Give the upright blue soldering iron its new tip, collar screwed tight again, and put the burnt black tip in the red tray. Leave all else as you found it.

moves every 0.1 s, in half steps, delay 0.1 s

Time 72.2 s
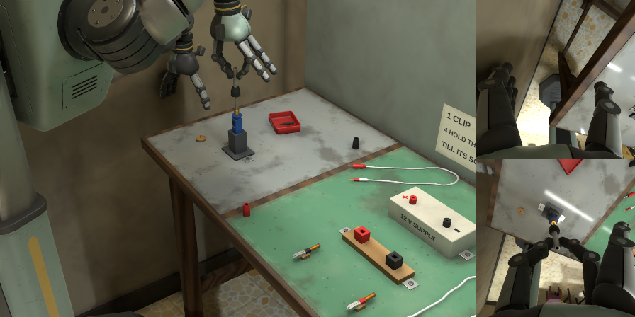C532 R492637571507600497590492457005t500489645i523592638m500511647r477593637e516532513 L456682630500600499579500439126t500576645i523426647m500426647r477426647e385651583

R497538499
R497532499
R497524499
R499518498
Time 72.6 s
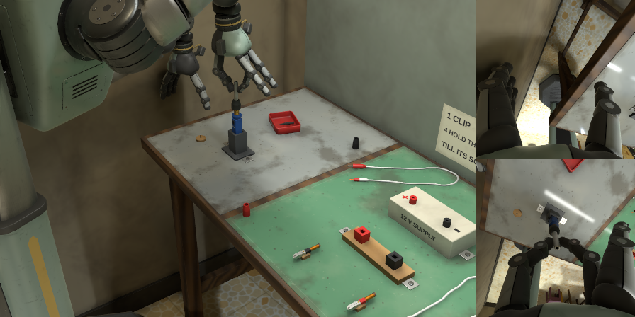C532 R493646571507600497590493457005t500489645i523592638m500511647r477593637e518537516 L456683630500600499579500439126t500576645i523426647m500426647r477426647e385651583

hold
R497502499
hold
hold
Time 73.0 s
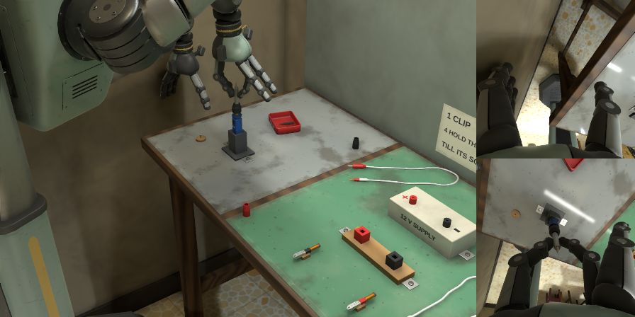C532 R493649570507600497590492457005t500489645i523592638m500511647r477593637e518538517 L456682630500600499579500439126t500576645i523426647m500426647r477426647e385651583

Rt500504498m500493497r500499501
R499496498t500501499m500498499r500499500
Rt500499500m500501500r500501500
Rr500501499
